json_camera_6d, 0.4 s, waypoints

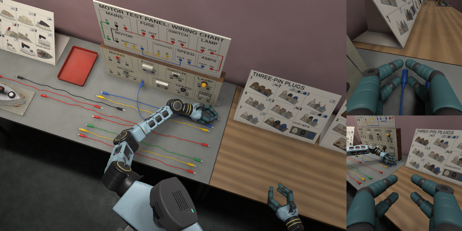R 428 312 1477, -29 -73 62, 96 -26 14, 22, tips 18 -19 131, 19 19 131, -19 20 131, -19 -19 131. L 204 5 1799, 89 24 38, -8 92 -39, 2, tips 19 9 131, 19 -9 131, -19 -13 132, -19 13 132. Base. Camera 1682, 2 -39 -92
{"right": {"position": [0.428, 0.312, 1.477], "rotation": [-0.059, -0.631, -0.774, 0.956, -0.258, 0.138], "gripper": 0.022, "thumb": [0.018, -0.019, 0.131], "index": [0.019, 0.019, 0.131], "middle": [-0.019, 0.020, 0.131], "ring": [-0.019, -0.019, 0.131]}, "left": {"position": [0.204, 0.005, 1.799], "rotation": [0.442, -0.316, -0.840, -0.082, 0.918, -0.388], "gripper": 0.002, "thumb": [0.019, 0.009, 0.131], "index": [0.019, -0.009, 0.131], "middle": [-0.019, -0.013, 0.132], "ring": [-0.019, 0.013, 0.132]}, "base": [0.000, 0.000, 0.000]}

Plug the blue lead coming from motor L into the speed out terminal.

{"right": {"position": [0.428, 0.312, 1.478], "rotation": [-0.058, -0.630, -0.774, 0.956, -0.258, 0.139], "gripper": 0.023, "thumb": [0.018, -0.019, 0.131], "index": [0.019, 0.019, 0.131], "middle": [-0.019, 0.020, 0.131], "ring": [-0.019, -0.019, 0.131]}, "left": {"position": [0.194, -0.002, 1.762], "rotation": [0.435, -0.369, -0.821, -0.006, 0.911, -0.412], "gripper": 0.002, "thumb": [0.019, 0.009, 0.131], "index": [0.019, -0.009, 0.131], "middle": [-0.019, -0.005, 0.130], "ring": [-0.019, 0.006, 0.130]}, "base": [0.000, 0.000, 0.000]}
